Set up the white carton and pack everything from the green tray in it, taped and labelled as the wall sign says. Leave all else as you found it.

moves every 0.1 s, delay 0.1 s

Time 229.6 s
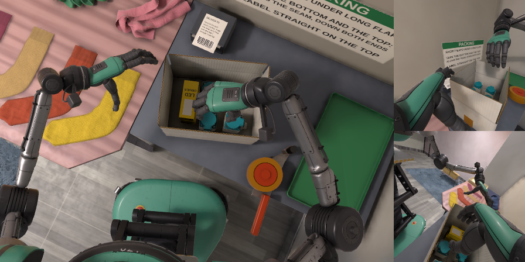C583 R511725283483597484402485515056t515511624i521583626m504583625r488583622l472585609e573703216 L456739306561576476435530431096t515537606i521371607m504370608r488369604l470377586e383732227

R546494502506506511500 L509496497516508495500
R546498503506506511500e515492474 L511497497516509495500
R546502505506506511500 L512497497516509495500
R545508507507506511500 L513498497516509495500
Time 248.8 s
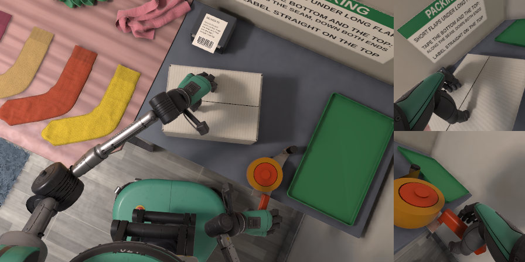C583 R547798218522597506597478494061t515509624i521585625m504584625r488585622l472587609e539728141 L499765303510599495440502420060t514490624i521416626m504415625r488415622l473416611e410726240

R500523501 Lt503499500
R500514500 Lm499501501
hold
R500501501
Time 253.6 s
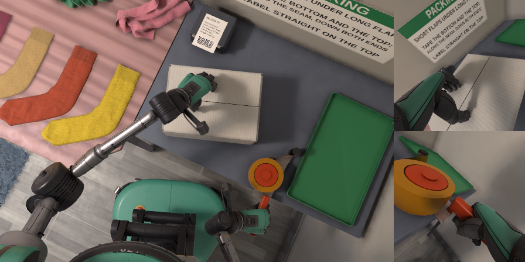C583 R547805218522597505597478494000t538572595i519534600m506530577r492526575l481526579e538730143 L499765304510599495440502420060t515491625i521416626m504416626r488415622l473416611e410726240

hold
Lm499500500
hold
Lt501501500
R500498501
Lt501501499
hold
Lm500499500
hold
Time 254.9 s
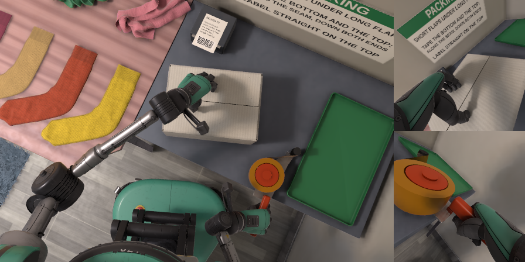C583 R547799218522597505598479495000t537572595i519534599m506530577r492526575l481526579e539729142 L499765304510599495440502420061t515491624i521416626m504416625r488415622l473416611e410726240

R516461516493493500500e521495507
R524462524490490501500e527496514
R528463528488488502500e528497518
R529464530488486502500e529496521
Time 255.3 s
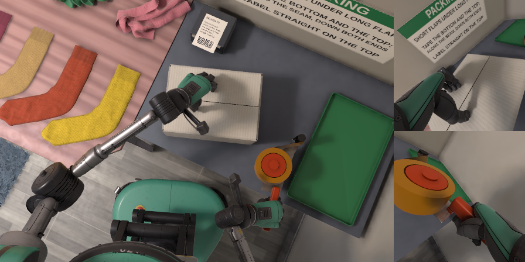C583 R556784226520598492597481511000t538572595i519534599m506530577r492526575l481526579e549727147 L499765304510599495440502420060t515491624i521416626m504416625r488415622l473416611e410726240

R529463529489485501500e529493521 L498508499
R529462529491485501500e528490520 Lm500499501
R528462529492484502500e527487519
R527462530494483502500e526485517
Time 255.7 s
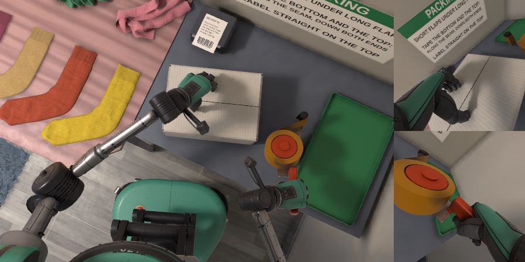C583 R568768237521596480592487536000t538572595i519534599m506530577r492526575l481526579e561724156 L499765304510599495440502420060t515491624i521416626m504416625r488415622l473416611e410726240

R527462530495482502500
R526462529496482502500
R525462529497482503500 Lm500498501
R524463529498481503500
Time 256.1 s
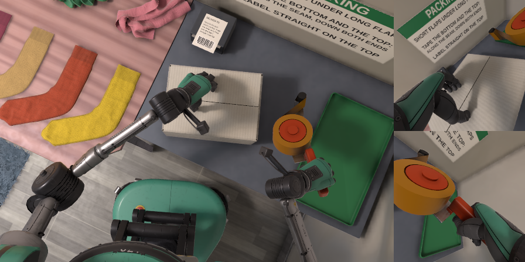C583 R579753249524594478579494560000t538572595i519534599m506530577r492526575l481526579e571717163 L499765304510599495440502420060t515491624i521416626m504416625r488415622l473416611e410726240

R523463528500481502500
R522464527502481502500
R521465526502481501500 Lt500499500
R519467526503481501500
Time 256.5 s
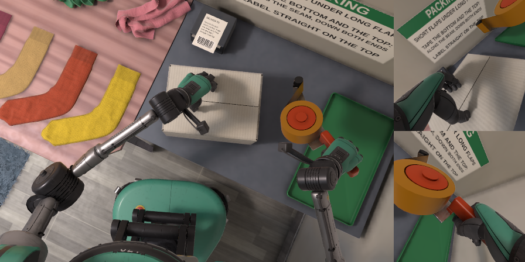C583 R589738261528595483559496581000t538573595i519534599m506530577r492526575l481525579e576711167 L499765304510599495440502420060t515491624i521416626m504416625r488415622l473416611e410726240

R517468525505481501500
R515470524506481501500
R514472523506482500500
R512474522507482499500 Lm499497500
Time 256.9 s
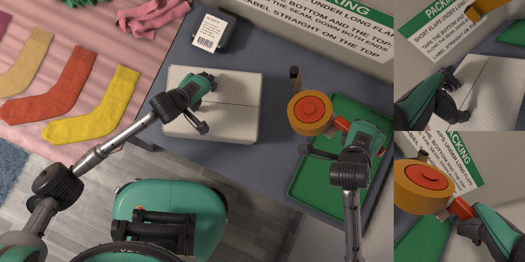C583 R596725272532595497534492594000t538573595i519534599m506530577r492526575l481525579e579707170 L499765304510599495440502420060t515491624i521416626m504416625r488415622l473416611e410726240

R510476520508482499500 Lt499500500
R509478519508482499500
R507479519509482498500
R505482518509483497500
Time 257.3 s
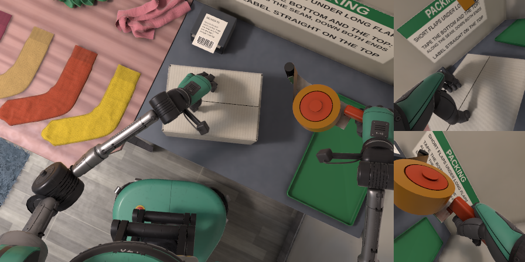C583 R600716281534593516508481598000t538573595i519534599m506530577r492526575l481525579e580706171 L499765304510599495440502420060t515491624i521416626m504416625r488415622l473416611e410726240

R504484516509484497500
R503486515509484497500 Lm500498501
R502488515509484496500
R500490514509484495500
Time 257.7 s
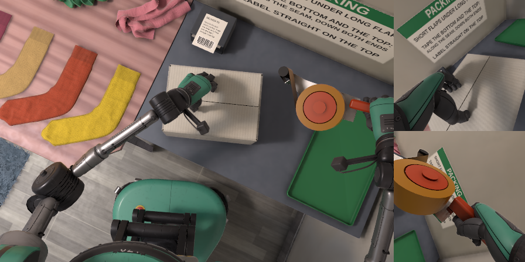C583 R601710287535588533486470594000t538573595i519534599m506530577r492526575l481525579e580706172 L499765304510599495440502420060t515491624i521416626m504416625r488415622l473416611e410726240

R499491513509484495500
R498493512510484494500e500499501
R497495512510485494500e500500502
R496496511509485493500e499503504
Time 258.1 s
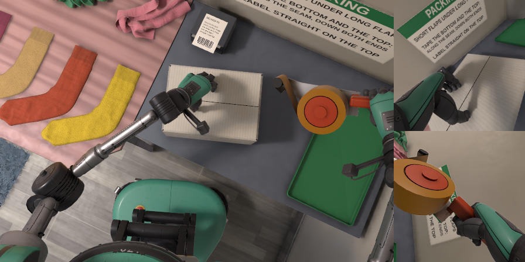C583 R601706294533577555458460582000t538573595i519534599m506530577r492526575l481526579e580707172 L499765304510599495440502420060t515491624i521416626m504416625r488415622l473416611e410726240

R494498510509485493500e498506507 Lm500497502
R494499510509486492500t497511488i499499498e496508508 Lt500500501
R493501510508486491500t496511488e495510510
R492501509508486491500i499499498e495511511 Lm500497501
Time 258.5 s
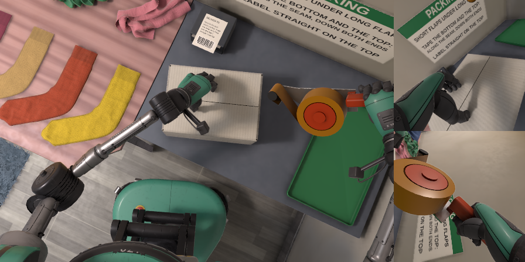C583 R598705298530564571436458565000t537573595i519534599m506530577r492526575l481526579e578710175 L499765304510599495440502420060t515491625i521416626m504416626r488415622l473415610e410726240

R492503508508487491500e494512511
R491504508508487490500i499500498e493512512
R490505508508487489500e493511513
R490507507508487489500e493510512 Lt500500499
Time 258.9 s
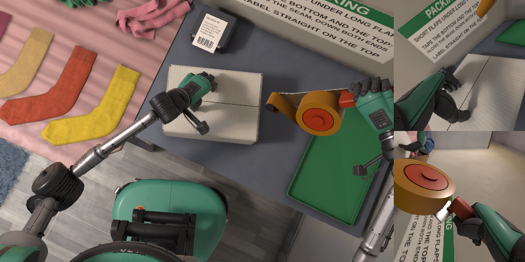C583 R595706302525551582421462548000t537573595i518534597m506530577r492526575l481526579e576715178 L499765304510599495440502420060t515491625i521416626m504416626r488415622l473415610e410726240

R489507507508488489500e494509512
R489508507507488488500e494508512
R488510506507489488500e494507511
R488510506506489488500e495505510 Lm499497500
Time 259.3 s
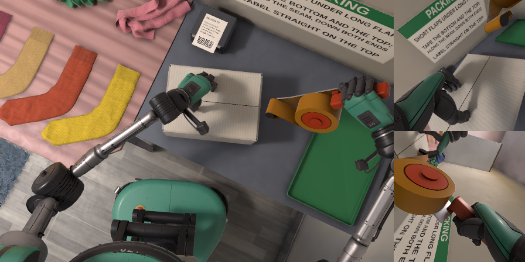C583 R589710305517534592407475526000t537573595i518534597m506530577r492526575l481526579e571720184 L499765304510599496440503420060t515491624i521416626m504416625r488415622l473415610e410727240

R487511505505489488500e495504510
R487512505505489487500e496504509
R486512505506490487500 Lm500497501
R485514505506490486500 Ll500501500
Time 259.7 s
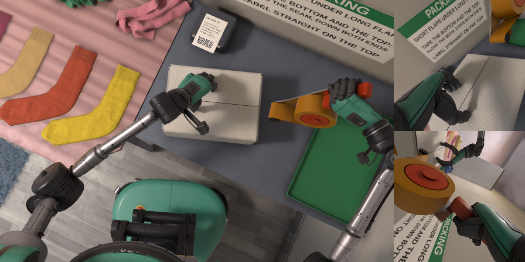C583 R584714307508524597401490511000t537573595i518534597m506530577r492526575l481526579e569722187 L499765304510599495440502420060t515491624i521416626m504416625r488415622l473415610e410726240

R485514505506490486500 Ll499498499
R483515504505491487500 Lt500500501
R482515504504493488500
R479516504502496493500
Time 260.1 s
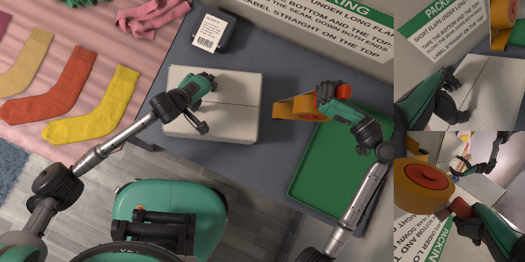C583 R576720309498512599401512497000t537573595i518534597m506530577r492526575l481526579e566725189 L499765304510599495440502420060t515491624i521416626m504416625r488415622l473417611e410726240

R479515503
R485510502
R494503501499500500500
hold
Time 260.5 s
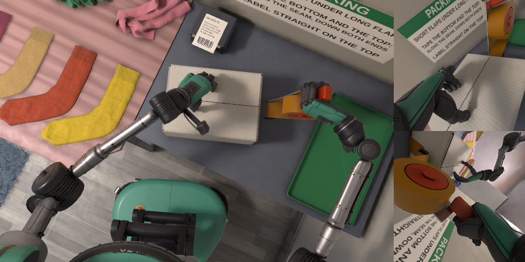C583 R569725309498511599401514496000t537573595i518534597m506530577r492526575l481526579e564728188 L499765304510599495440502420060t515490625i521416626m504416625r488415622l473417611e410726240

Lt499500500
hold
hold
R500500501
R500501501499500499500
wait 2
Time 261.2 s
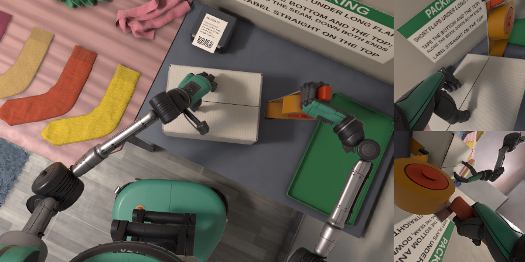C583 R569725309498511599401515496000t537573595i518534597m506530577r492526575l481526579e564728188 L499765304510599495440502420060t515491625i521416626m504416625r488415622l473417611e410726240

Lt499501500
hold
R498500501499500502500
R494501502500499505500
R490502503500499507500
R489502503500499506500
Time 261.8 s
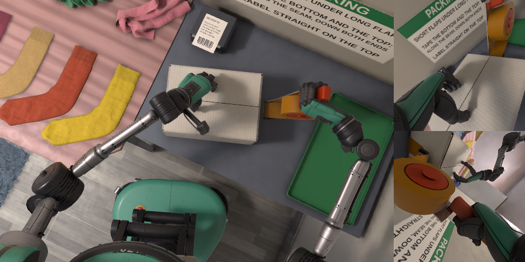C583 R568725310496510599401511495000t537573595i518534597m506530577r492526575l481526579e562729189 L499765304510599495440502420060t515491624i521416626m504416625r488415622l473417611e410726240

R489502503500500504500
R488502504500500504500
R489502503499500504500i499500499e497502499
Rt496512488e499501499
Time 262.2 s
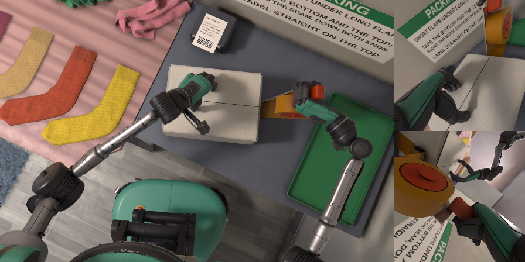C583 R564726310496509599400507495000t537572595i518534596m506530577r492526575l481527580e560730189 L499765304510599495440502420060t515491624i521416626m504416625r488415622l473417611e410726240

Ri499500498
Rt495512488r500500495
Ri499501499 Lt500500499
R497499502 Lm500496502
R496497503
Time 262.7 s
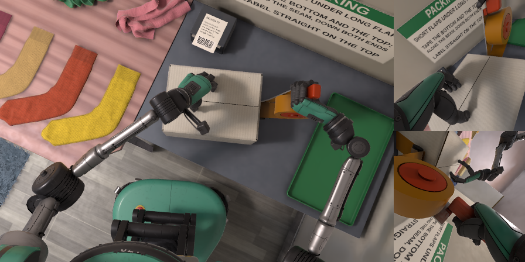C583 R563726311495510599400508494000t537572596i517534594m506530577r492526574l481527580e561730189 L499765304510599495440502420061t515491624i521416626m504416625r488415622l473417611e410726240

R496493503 Lt500499501
R495487503 Lt500499501m500495501
R494483502499501503500
R494481501499501502500
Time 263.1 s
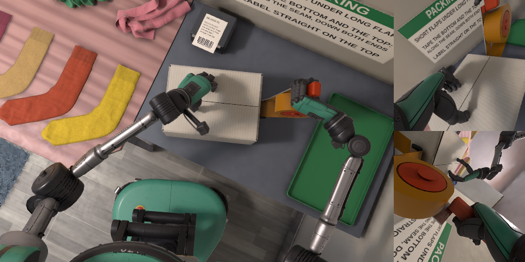C583 R562722311495510599401509494000t537572596i517534594m505530577r492526574l481527580e562729190 L499765304510599496440502420060t515491624i521416626m504416625r488415622l473417611e410726240

R494479501
R495479502500501503500
R496478501499501502500e506494500
R498477501499501502500e508492500
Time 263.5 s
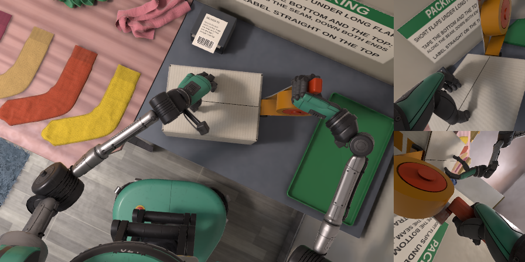C583 R561714311496511599401512494000t537572596i517534594m506530577r492526574l481527580e565726190 L499765304510599495440502420060t515491624i521416626m504416625r488415622l473417611e410726240

R496478501499501501500e507493500
R491484501499501499500t496512488e506495500
R486489502499500497500t495512488i499500499e505496499
R481496502499500495500i499500498e504496498
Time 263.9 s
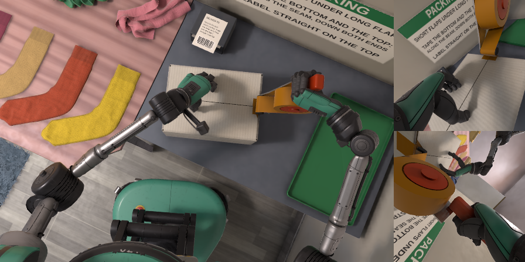C583 R558707311496511599401514495000t537572596i517535594m506530577r492526574l481526579e567724190 L499765304510599495440502420060t515490624i521416626m504415625r488415622l473417611e410726240

R479500503499500494500t494512488
R482503503499500495500i499500498
R485504502499500495500
R486504502498500496500
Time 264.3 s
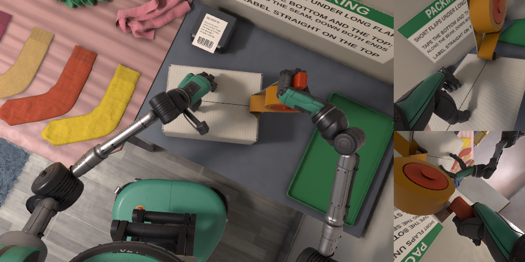C583 R550708312498512599403522495000t537573596i517535592m506530577r492526574l481526579e568723189 L499765304510599495440502420060t515490624i521416626m504415625r488415622l473417611e410726240

R486504502498500496500
R486503502499500496500
R485503502499499496500
R484503503498499497500
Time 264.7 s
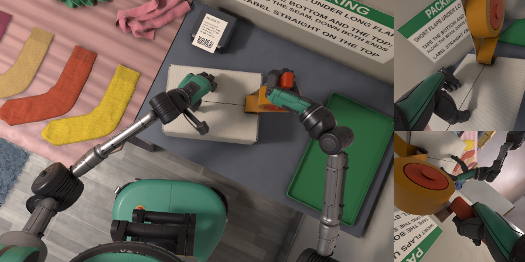C583 R544709312498512599404528495000t537573596i517535592m506530577r492525574l481526579e569723190 L499765303510599495440502420060t515490624i521416626m504415625r488415622l473417611e410726240

R483503504499500497500
R481503504499500497500 Lt500501501
R481503503499500496500 L499505500
R481503503499500496500 L499497500m499497501
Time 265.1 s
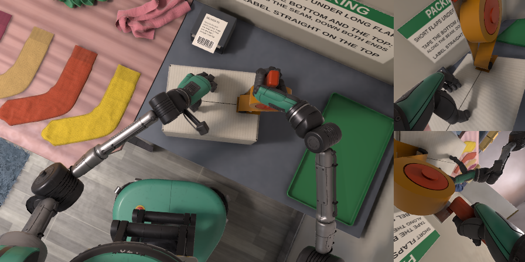C583 R536708313499514599405532494000t537573596i517535592m506530577r492525574l481526579e569722192 L499765303510599495440502420060t515489625i521416626m504414626r488415622l473417611e410726240

R485503503 L499493500t500502500
Lm500501500
R498503500 Lt500500499m501503499
hold
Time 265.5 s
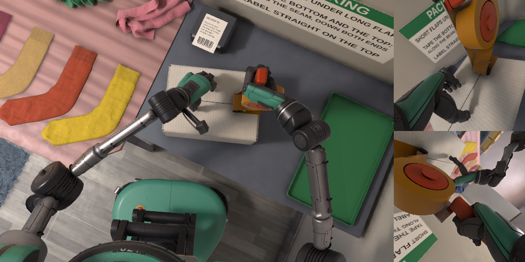C583 R532708314499514599406533494000t537573596i517535592m506530577r492525574l481526579e569722193 L498763303510599495440502420062t515491625i521416626m504414626r488415622l473417611e410726240

hold
R498503500500500499500 L497499492506497497500t500497500i500505500m500505500r499505500l499498498
R496503501 L494499484512494494500t500491500i500510500m500510500r499510500l499503498e477517482
R494503500500500498500 L492499479514493493500t500488500i500512500m500512500r500512500l500506499e475519476
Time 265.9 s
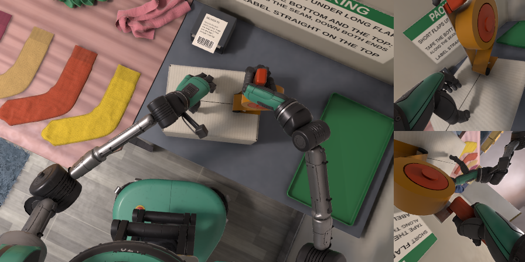C583 R531708314499514599406533494000t537573596i517535592m506530577r492525574l481526579e569722193 L498763300514599504443511418053t515488624i521420626m504419626r487419622l473417610e405730236

R494503500 L492498479514494493500t500489500i500512500m500512500r500512500l500509499
R494503501500500498500 L493498480514494494500t500490500i500513500m500512500r500512500l500512500
R495504501 L493500480514493494500t500490500i500512500m500512500r500512500l500511500
R495504501 L493500481514493494500t500490500i500506500m500506500r500506500l500511500
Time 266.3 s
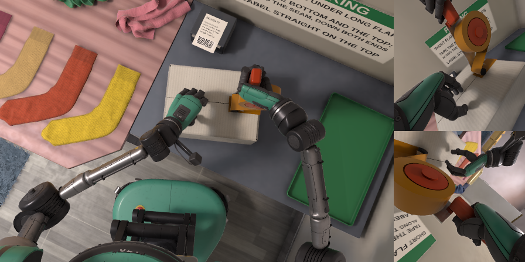C583 R529708314499514599407535494000t537573596i517535592m506530577r492525574l481526579e569722194 L495762292522594525453533418024t515475625i521436626m504435626r487435622l473430609e397737224

R495504501499500498500 L493500481513494494500t500496500i500504500m500505500r500504500l500505500
R495504501 L494504482509495495500t500496500r500502500l500504500
R495504501 L497508485506497497500t500499499i500502499m500502499l500502500
R495504500500500499500 L499510492t500493498i500504499m500503499
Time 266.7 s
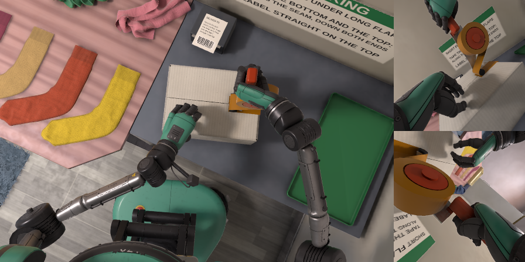C583 R527708314500515599407537494000t537573596i517535592m506530577r492525574l481526579e569721195 L493763284526588540461548421014t515468624i521440626m504439626r487439622l473436609e394742211

R495504500 L500510497t500498500i500499500m499500500
R495504501500500499500 L499508500i500499500
R495504502500500498500 Lt499504502m500499500
R495504502 Lt499507502
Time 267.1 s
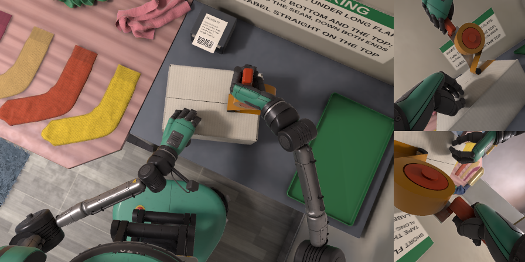C583 R525708314500514599408538494000t537573596i517535592m506530577r492525574l481526579e568721196 L493765283527587541461549422006t516461623i521440625m504440625r487439622l473437609e394742210

R495504502
R495504502499500499500 Lt499509502
R495504502 Lt499510503
R494504501500500498500 Lt499511503
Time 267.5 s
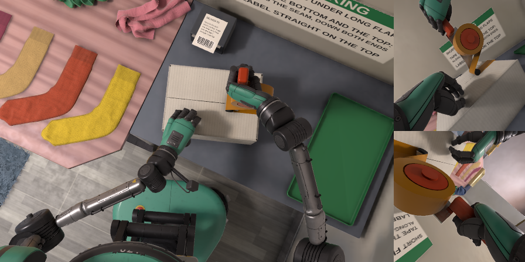C583 R523708314500515599408540494000t537573596i517535592m506530576r492525574l481526579e568721197 L493764283527587541461549422007t516462623i521440625m504440625r487439622l473437609e394742210

R492504501500500498500 Lt499512503
R488505502499500497500 L500505502t499513503
R484505503499500496500 Lt499514503
R481506503499499496500 Lt499515503
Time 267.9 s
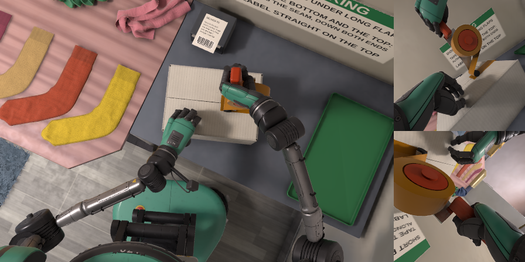C583 R518708315501515599410544494000t537572596i517535592m506530576r492525574l481526579e567722200 L493764283527587541461549422008t515463623i521440625m504440625r487439622l473437609e394742210

R481506504499500496500
R481506504499500496500 Lt498516503
R481507503500500496500 Lt498516503
R482507503500500496500 Lt498517503
